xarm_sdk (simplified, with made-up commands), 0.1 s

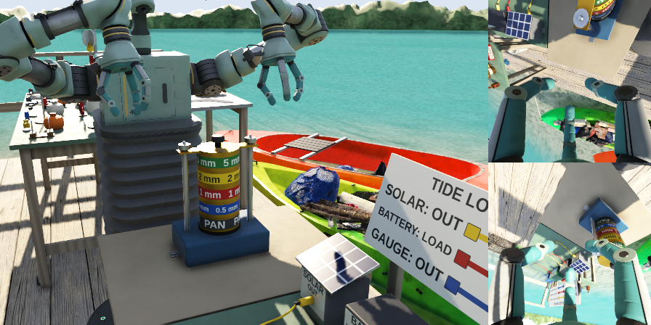R 464 -103 378, 32 8 -94, -12 99 5, 55, tips 0 -35 146, 31 18 146, -30 18 146. L 463 288 379, 33 6 -94, -71 -64 -29, 55, tips 0 36 147, 30 -18 147, -30 -18 146. Base. Camera 1502 -247 579, -88 36 -31, 38 93 0
right.set_servo_cartesian([463.6, -103.2, 378.4, 177.0, 19.2, -174.3])
right.set_gripper_position(330)
right.move_thumb(0.0, -35.2, 146.3)
right.move_index(31.3, 17.9, 146.3)
right.move_middle(-30.5, 18.1, 146.4)
left.set_servo_cartesian([463.4, 287.7, 379.1, -162.8, -9.9, -51.0])
left.set_gripper_position(327)
left.move_thumb(0.0, 35.6, 146.9)
left.move_index(30.4, -17.7, 146.8)
left.move_middle(-30.5, -17.6, 146.4)
base.move(0.0, 0.0, 0.0)

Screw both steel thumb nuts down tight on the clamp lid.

finish()
